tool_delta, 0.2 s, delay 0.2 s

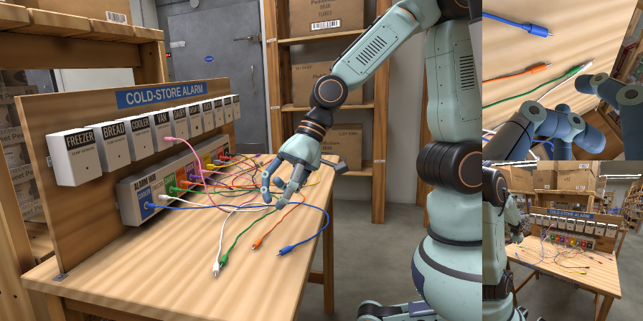R 58 263 624, -50 81 -30, -69 -58 -43, 33, tips 0 29 102, 19 11 147, -20 11 146. Base. Camera 371, -2 26 97, 100 8 0

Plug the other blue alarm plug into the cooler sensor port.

R521478519501504495501i500500500m500500500 B500500500
